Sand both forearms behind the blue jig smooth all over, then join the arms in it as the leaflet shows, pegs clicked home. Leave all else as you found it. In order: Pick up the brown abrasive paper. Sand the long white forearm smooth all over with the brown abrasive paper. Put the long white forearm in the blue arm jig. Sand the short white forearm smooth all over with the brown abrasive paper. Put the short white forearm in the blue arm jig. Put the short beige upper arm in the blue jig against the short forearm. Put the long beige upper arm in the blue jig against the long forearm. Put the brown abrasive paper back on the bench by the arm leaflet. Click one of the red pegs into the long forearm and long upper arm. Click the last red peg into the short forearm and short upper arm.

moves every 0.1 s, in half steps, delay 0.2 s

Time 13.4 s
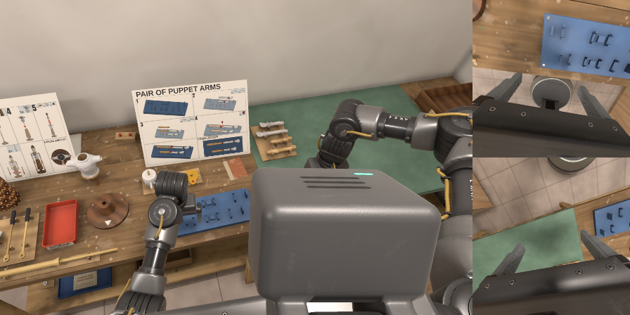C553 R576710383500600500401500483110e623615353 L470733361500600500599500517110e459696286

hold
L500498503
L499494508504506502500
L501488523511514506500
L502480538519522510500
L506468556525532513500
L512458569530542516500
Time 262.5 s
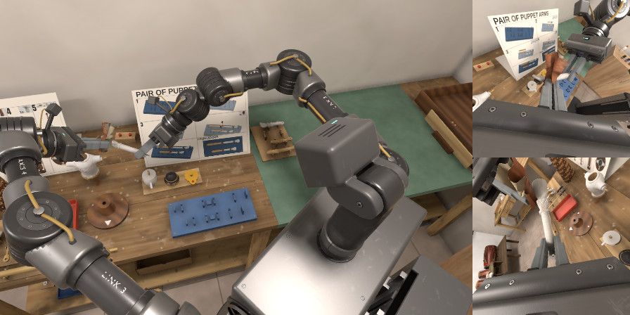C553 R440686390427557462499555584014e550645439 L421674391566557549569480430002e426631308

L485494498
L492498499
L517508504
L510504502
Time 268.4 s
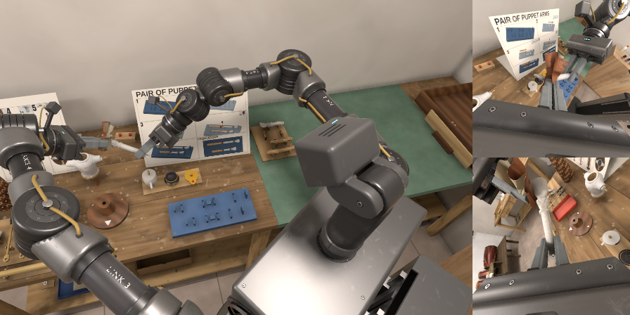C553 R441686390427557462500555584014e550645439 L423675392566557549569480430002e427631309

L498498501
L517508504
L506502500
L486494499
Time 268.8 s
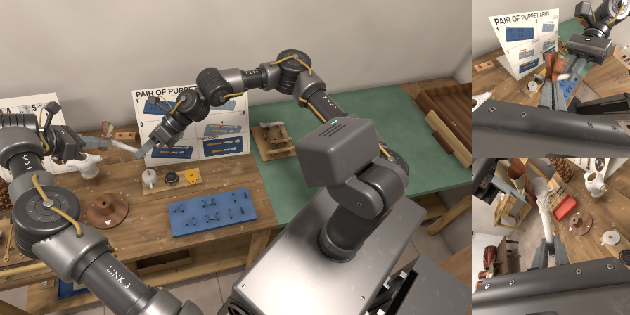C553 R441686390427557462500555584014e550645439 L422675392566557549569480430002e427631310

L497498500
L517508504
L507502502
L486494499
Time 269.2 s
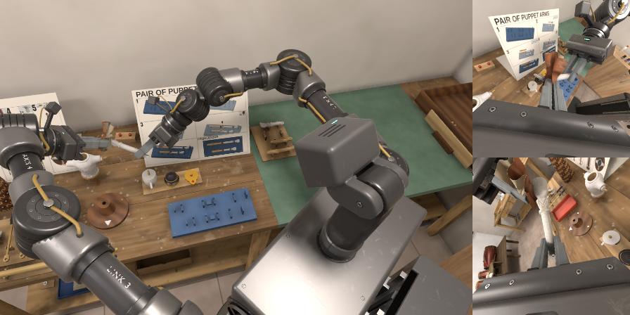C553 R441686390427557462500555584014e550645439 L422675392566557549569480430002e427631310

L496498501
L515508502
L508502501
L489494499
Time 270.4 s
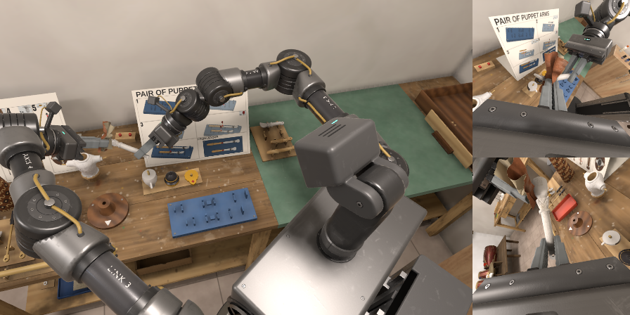C553 R441687390428557462499555584014e550645439 L422675392566557549569480430002e427631310

L498500501
L515508502
L506502500
L486494499
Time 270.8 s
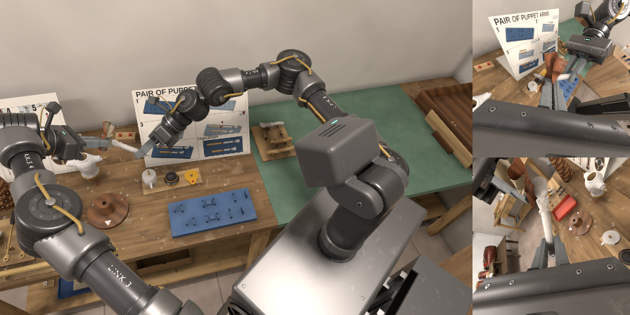C553 R441687390428558462500555584014e550645439 L422675392566557549569480430002e427631310

L498500501
L515508502
L506502500
L486494499
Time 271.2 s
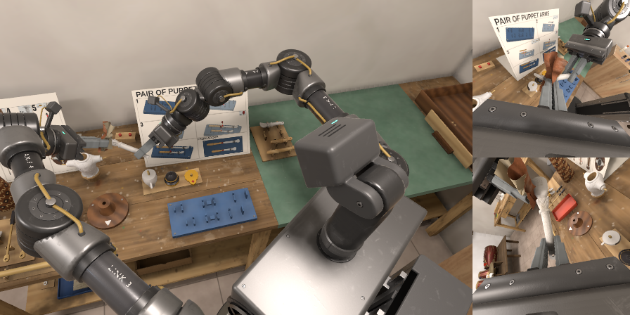C553 R441687390428557462500555584014e550645439 L422675392566557549569480430002e427631311

L498500501
L515508502
L506502500
L489494499
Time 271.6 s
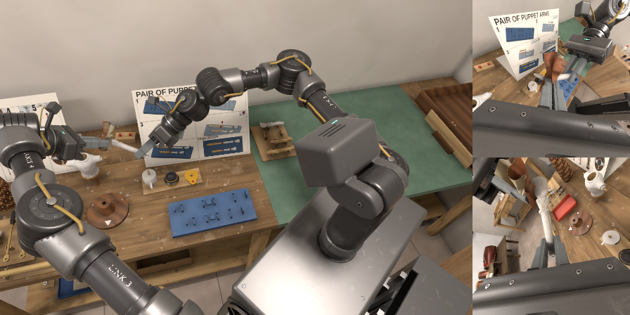C553 R441687390427557462500555584014e550645439 L422675392566557549569480430002e427632311

L498500501
L517508504
L514506501
L500498497
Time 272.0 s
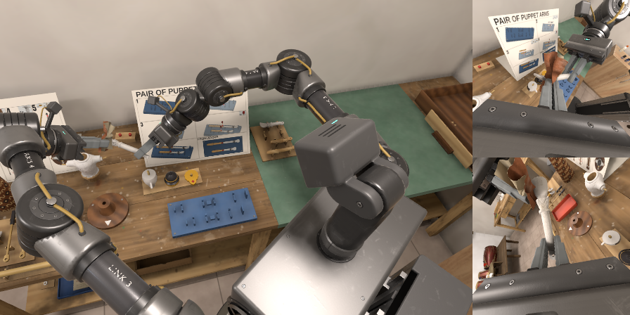C553 R441687390427557462500555583014e550645439 L422675392566557549569480430002e427632311

L493496498
hold
hold
hold
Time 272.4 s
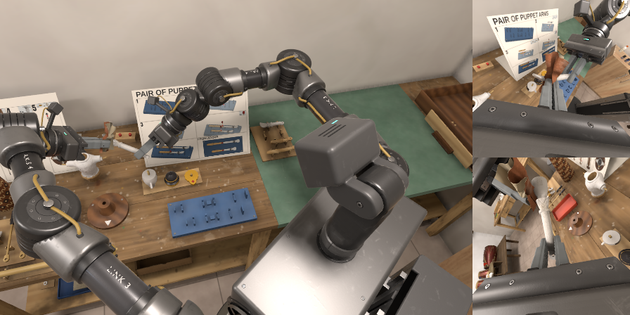C553 R440686390428558462500555584014e549645438 L422675392567557549568479430002e428631311

L500500500
L504500502
L510500502
L503496503
L487490503
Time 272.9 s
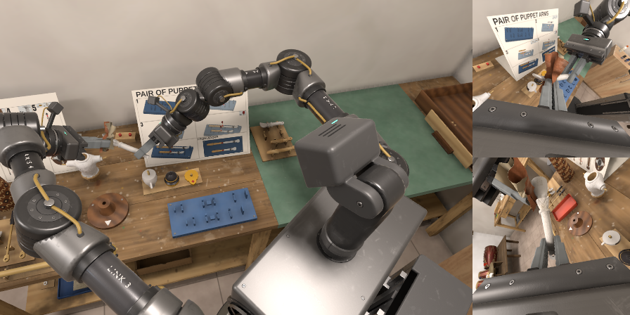C553 R441686390427557462500555584014e550645439 L422675392566557549569480430002e428631311

L491494505
L514506504
L517506501
L493496498
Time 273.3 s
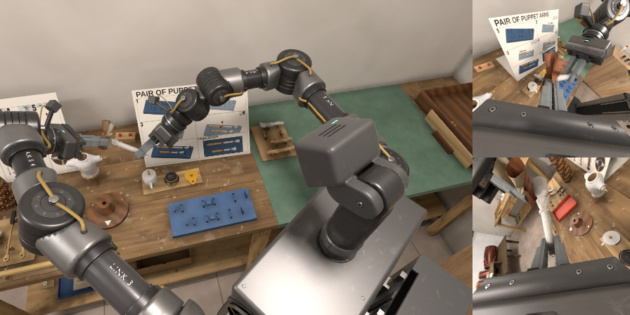C553 R441686390427557462500555584014e550645439 L421674393566557549569480430002e428631312

L489494499
L511506504
L514506504
L492496499
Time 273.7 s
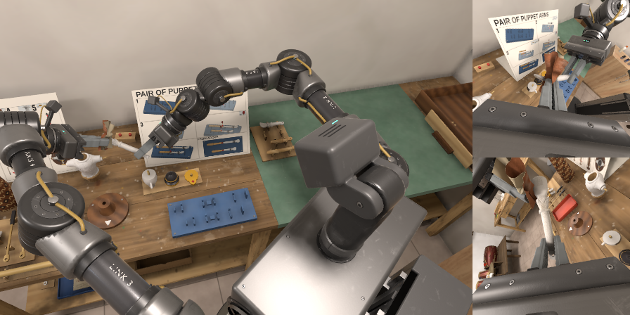C553 R440686390427557462499555584014e550645439 L422674392566557549569480430002e428631312

L489496499
L511506501
L515508502
L493496501
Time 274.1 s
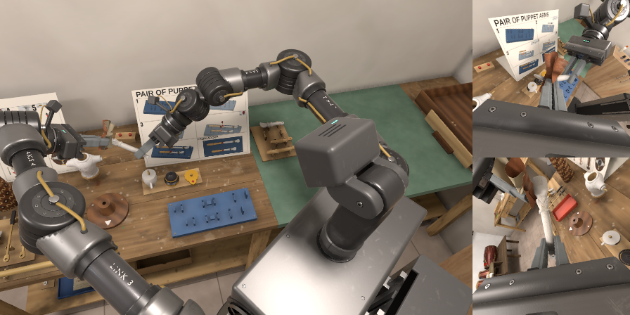C553 R440686390428557462499555584014e550645439 L421674392566557549569480430002e428631312

L489494499
L510506502
L514506501
L494496500
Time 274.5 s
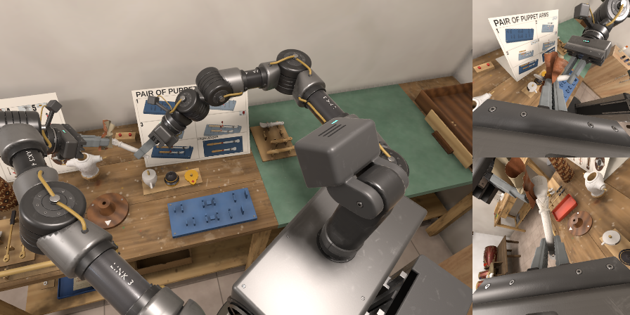C553 R440686390427557462499555584014e550645439 L422674392566557549569480430002e428631312

L489494499
L510506502
L513508502
L494496500
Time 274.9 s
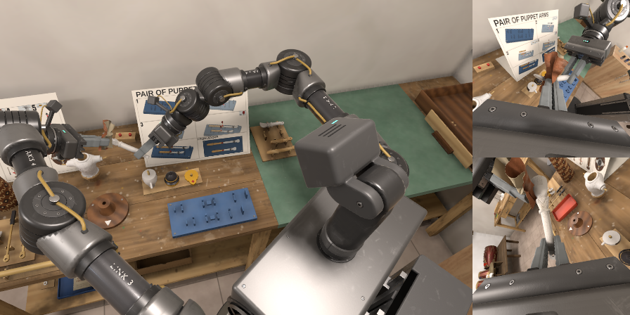C553 R440686390427557462500555584014e550645439 L422674392566557549569480430002e429631312

L489496499
L510506502
L514508501
L494496500
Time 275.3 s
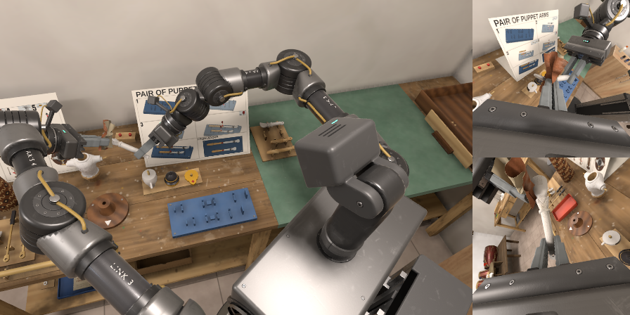C553 R440686390428557462499555584014e550645439 L422674392566557549569480430002e429631312

L489494499
L510506502
L515508502
L494496500
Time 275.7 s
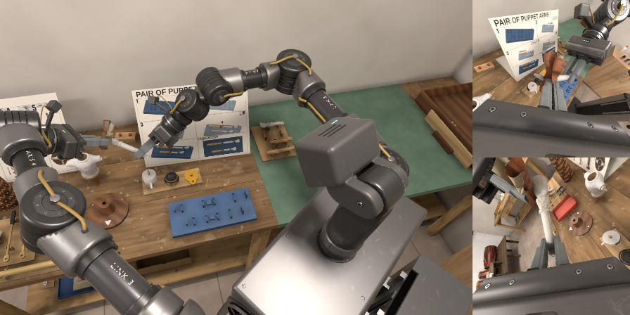C553 R440686390428557462500555584014e550645439 L422674392566557549569480430002e429631312

L489496499
L510506502
L515508502
L494496500
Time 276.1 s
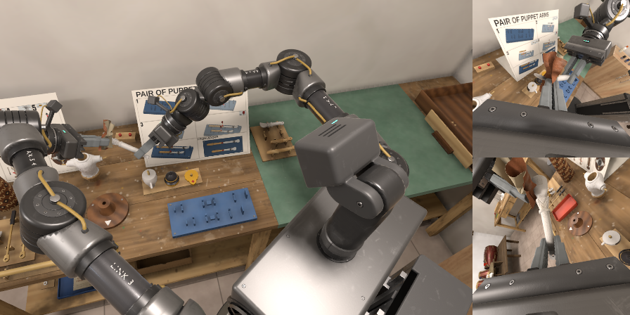C553 R440686390428557462499555584014e550645439 L421674392566557549569480430002e429631313

L489494499
L510506502
L520510501
L507502499
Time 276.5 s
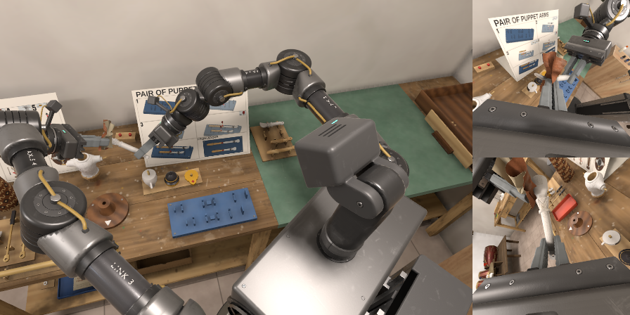C553 R440686390428557462500555584014e550645439 L422674392566557549569480430002e429631313

L496496498
L494496500
hold
hold
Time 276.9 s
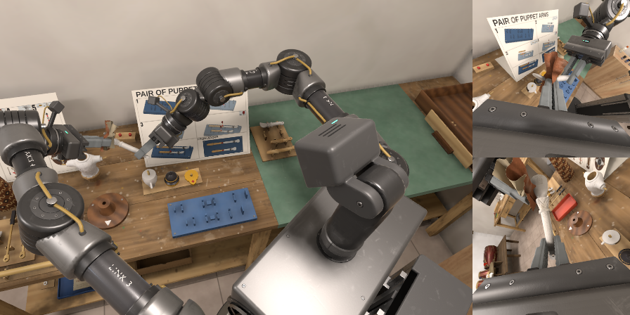C553 R440686390428558462500555584014e549645438 L423674392567557549568479430002e429631313

hold
L498492483499504508500
R503500497501498502500 L498486467496504514500
R507512502511498498500 L498490467488490516500e472478447
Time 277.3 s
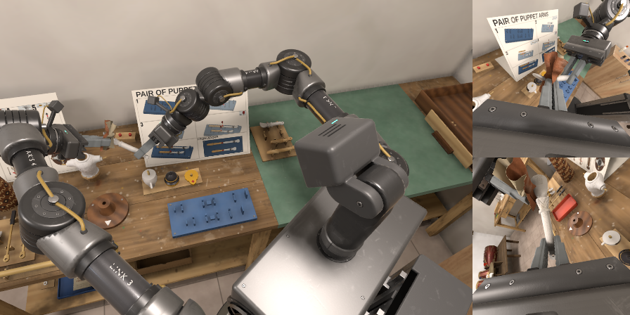C553 R440686390428557461499555584014e549645438 L423674392566558548568480429002e429630312

R514526504522496494500 L503502479476474515500e462494435
R520540504533494492500 L506516489463458519500e465496435
R524548506539494490500 L510526496457448521500e481488460
R528552505543492489500 L517538504450444522500e507472499
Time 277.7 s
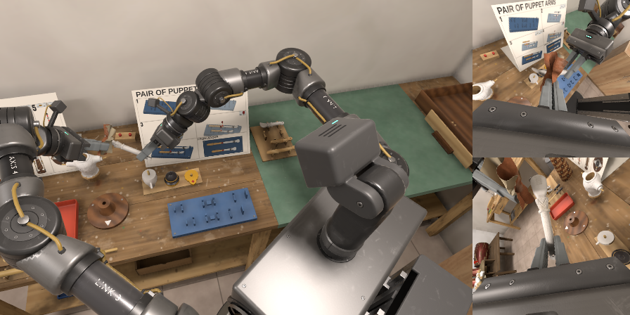C553 R443690390430564467498544590014e548642438 L423674387552571547580479443002e422627301

R529554506543492489500 L521546506446446521500e536456541
R529554506543492489500 L522552507442450519500e563446575
R528554508543492489500 L519554507444456517500e584454599
R524544506539492490500 L519552507448464514500e596472610
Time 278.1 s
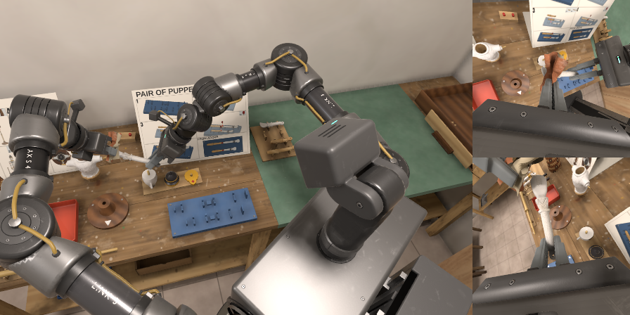C553 R448701391436576484495517598014e544637435 L426683388526591532596478483002e428620306

R518536505530494492500 L519546507458474510500e594496604
R510522502517496495500 L517538504476486505500e558510566
L513532502489494502500e522518528
R500500500502500499500 L506520500e501510504
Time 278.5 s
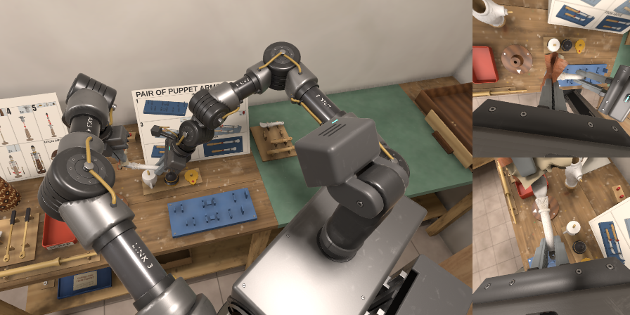C553 R452708392441581497490496599014e539635431 L430692389515598508598484507002e444618324

L503510500
hold
hold
R500498500
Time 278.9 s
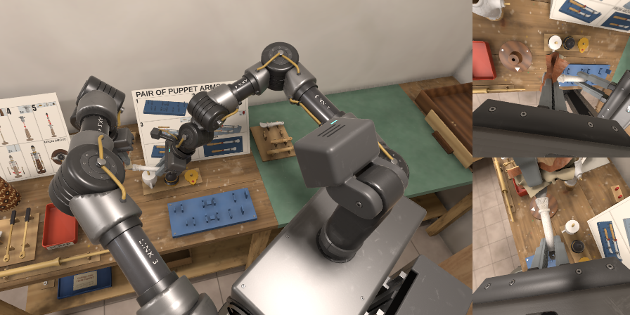C553 R452709392442581498490495599014e539635431 L431695389515599507598484508002e444619325

hold
hold
hold
hold
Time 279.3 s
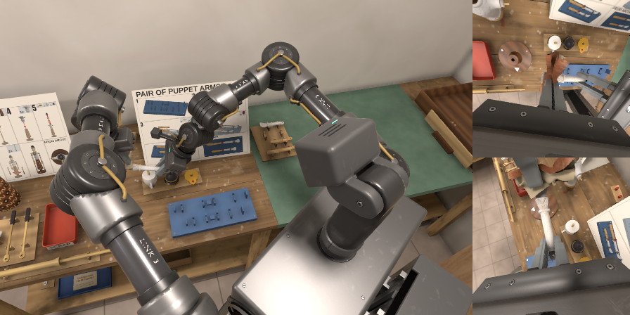C553 R452708392442581498490495599014e539635431 L431695389515599507598484508002e444619325

L504504499501500502500
L507506499501500504500
L508508501501500504500
L507508502
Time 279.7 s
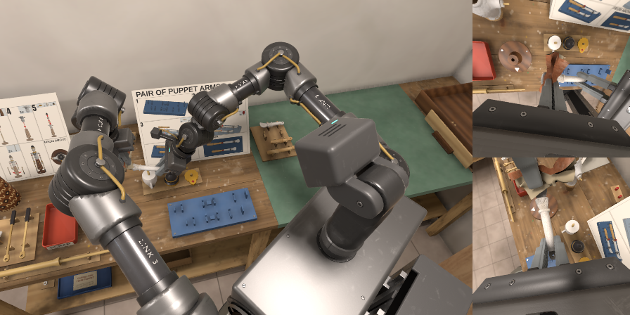C553 R452708392441581498490495599014e539635431 L432696389514599507599485508002e443619324

hold
L503504500
hold
hold
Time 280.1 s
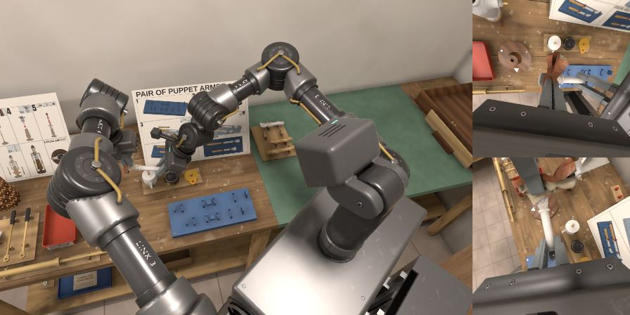C553 R452708392442581498490495599014e538635431 L433697390513599508599486508002e443620324

hold
L500500497
L501502489
L500502497
L496502520
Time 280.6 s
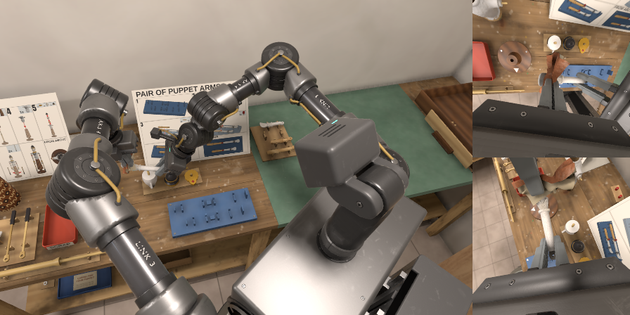C553 R452708392442581498490495599014e538635431 L433697389513599508599486508002e442620323

L497502518
L502504487
L502502477501498502500
L497500505
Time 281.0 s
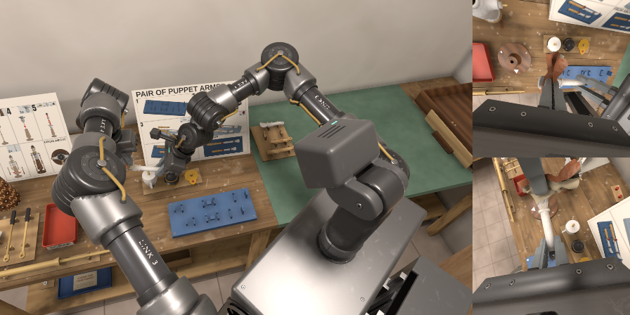C553 R452709392442581498490495599014e538635431 L432697391514599507599486508002e443621325

L496500517
L503502495
hold
L498500507
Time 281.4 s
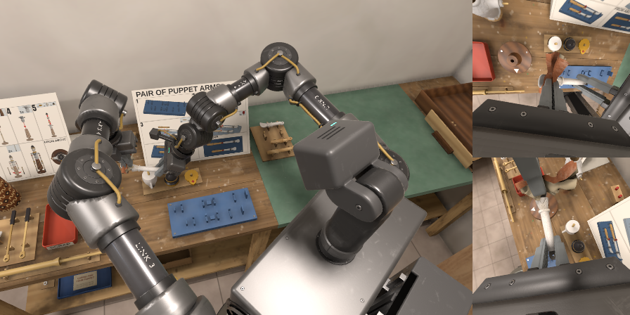C553 R451709392442581498491495599014e538635430 L432698390513599508599486509002e442621324

hold
L502504490
L504502483
L498500510
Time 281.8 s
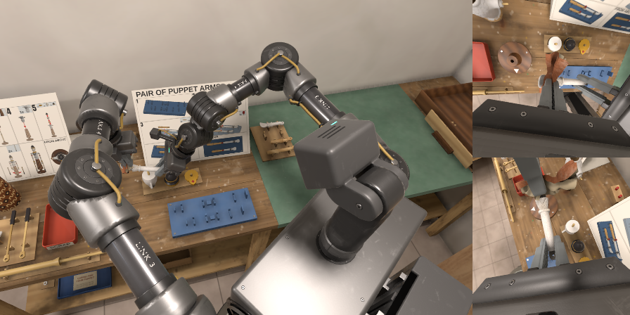C553 R451708392442581498490495599014e538635430 L432698390513599508599486509002e442621324

L496500517
L502502490
L504502483
L497500508
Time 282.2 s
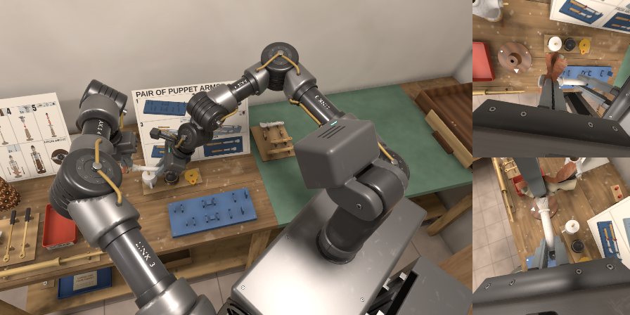C553 R451709392442581499491495600014e538634430 L432698390513599508599486509002e442622324

L496500517
L503502492
L505502485
L498500510
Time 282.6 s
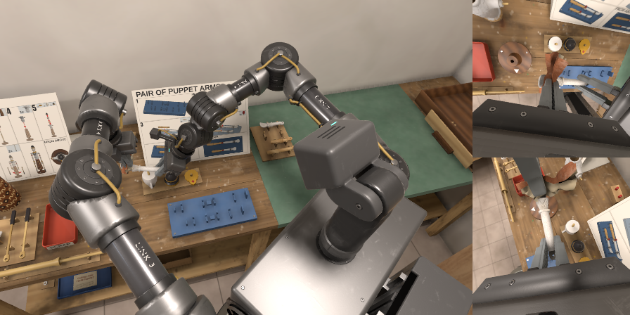C553 R451708392442581499491495600014e538634430 L432698390513599508599486509002e442622325

L495500515
L502504490
L502504485
L498500510
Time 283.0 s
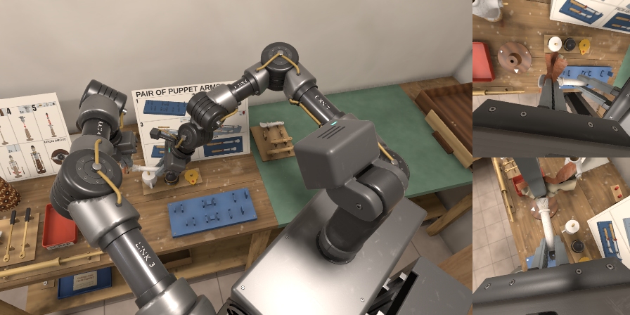C553 R451708392442581499491495600014e538634430 L432698390513599508599486509002e442622324

L498500515
L503502492
hold
L497500508
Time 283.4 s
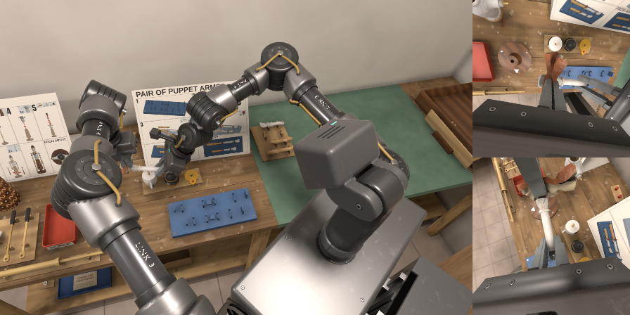C553 R451708392442581499491495599014e538634430 L432699390513599508599486509002e442623325

hold
L502504493
hold
L498500507
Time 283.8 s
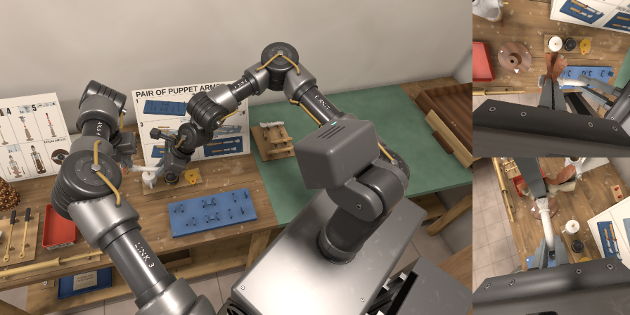C553 R451708392442581499491495599014e538635430 L432699390513599508599486509002e442623325

hold
L502502490
L504502478
L499500490
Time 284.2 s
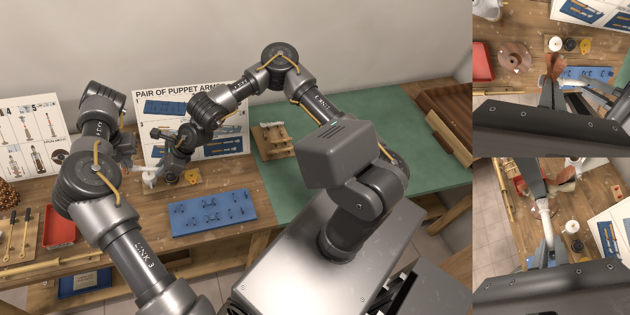C553 R451708392442581499491495599014e538635430 L432699390513599508599486509002e442623325

L497500508
hold
hold
hold
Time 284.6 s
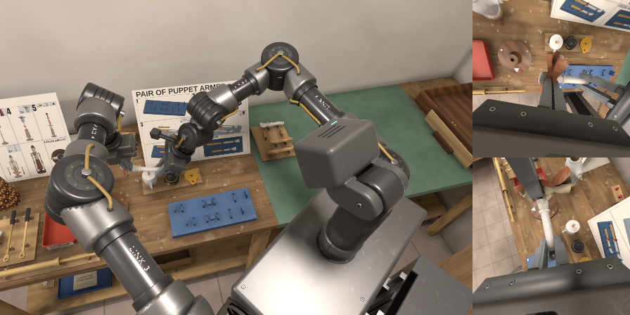C553 R451708392442581498490495599014e538635430 L432699389513599508599486509002e441624324

hold
hold
L500500500
hold
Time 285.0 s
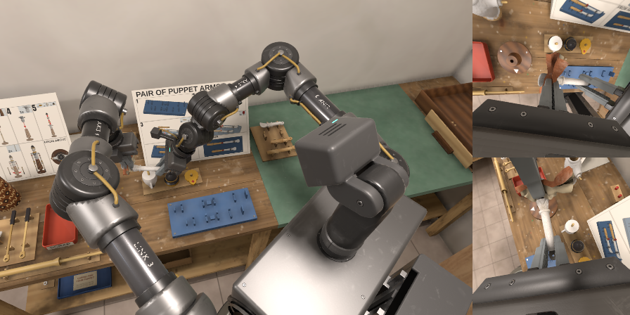C553 R452709392442581498490495599014e538635430 L432699389513599508599486509002e441624324

hold
hold
hold
L499500493
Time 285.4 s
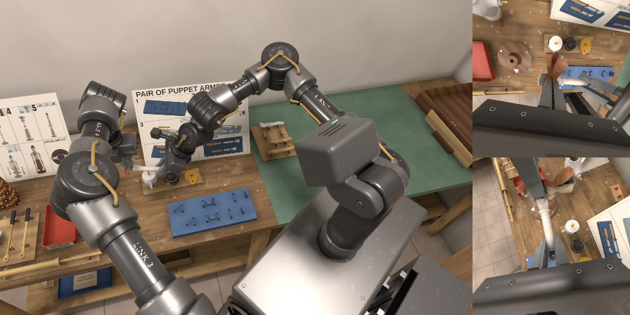C553 R452709392442581498491495599014e538635431 L432699390513599508599486509002e441624325

L501502489
L498502501
L497500524
L498500515
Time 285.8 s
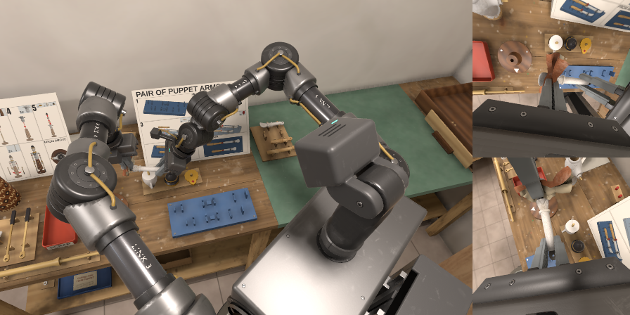C553 R452709392442581498490495599014e538635431 L432699388513599508599486509002e440624323

L503502482
L500502482
L494500511
L496502514
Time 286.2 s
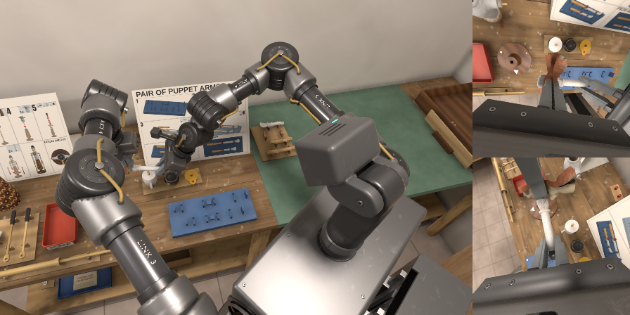C553 R452709393442581498490496599014e538635431 L432700389513599508599487509002e440624323

L505504488
L502502487
L495498512
L495500512
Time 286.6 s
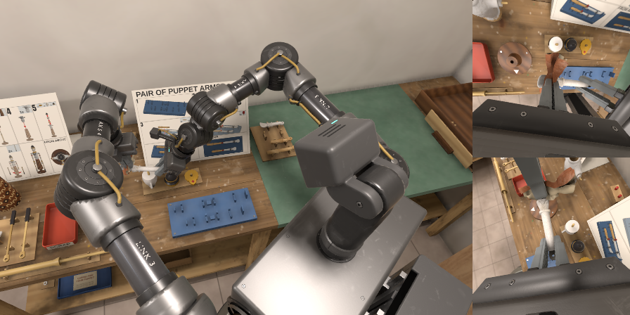C553 R452709393442581498490496599014e538635431 L432700389513599508599487509002e440624323

L502504485
L501502486
L495500512
L498500513
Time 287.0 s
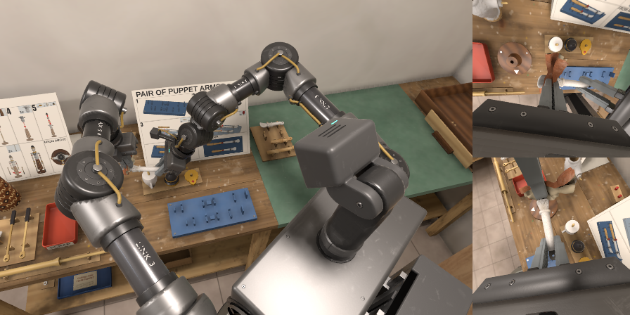C553 R452709393442581498490496599014e538635431 L432700389513599508599486509002e439625323

L504504483
L504502486
L496500514
L498500515
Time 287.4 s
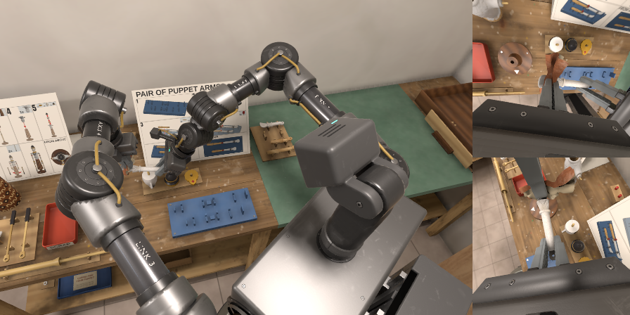C553 R452709393442581498490496599014e538635431 L432700389512599508599487509002e439625323

L504502486
L505502488
L498500513
L496502514
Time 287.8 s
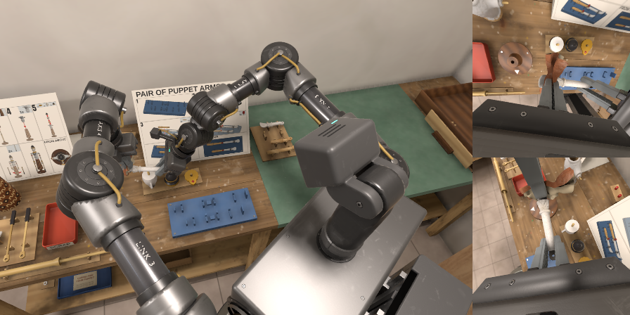C553 R452709393442581498490496599014e538635431 L432701389512599508599487509002e439626323

L504504486
L501502486
L495498512
L494500511
